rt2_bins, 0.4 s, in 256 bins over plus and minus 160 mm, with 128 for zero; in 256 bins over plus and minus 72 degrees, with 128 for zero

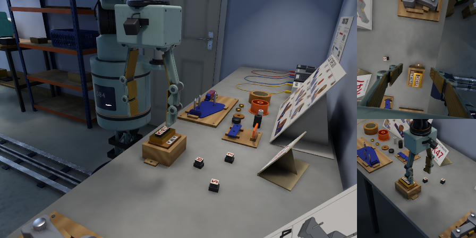R 482 489 991, -1 0 -100, -1 -100 0, 100. Camera 934 782 1217, -82 -39 -41, -45 89 4

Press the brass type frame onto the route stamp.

0 129 128 128 128 128 128 110
